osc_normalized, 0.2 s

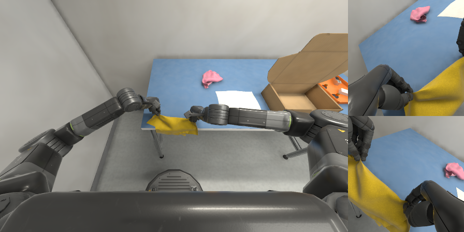R 402 -91 837, -7 19 -98, 99 12 -5, 0, tips 17 56 116, 16 64 126, 3 55 124, -12 53 122, -28 55 109. L 449 91 846, -11 -17 -98, -95 31 5, 0, tips 17 -42 125, 22 -53 126, 4 -45 124, -13 -47 122, -27 -49 109. Base. Head 0 54. Camera 83 0 1373, 55 0 -83, 0 -100 0

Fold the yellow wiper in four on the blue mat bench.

[0.059, 0.002, -0.029, -0.014, 0.039, -0.042, 1.00, 0.000, 0.000, 0.000, 0.000, 0.000, 0.000, 0.000, 0.000, 0.000, 0.000, 0.000, 0.000, 0.000, 0.000, 0.000, 0.088, 0.000, -0.054, 0.015, 0.038, -0.044, 1.00, 0.000, 0.000, 0.000, 0.000, 0.000, 0.000, 0.000, 0.000, 0.000, 0.000, 0.000, 0.000, 0.000, 0.000, 0.000, 0.000, 0.000, 0.000, 0.000, 0.000]
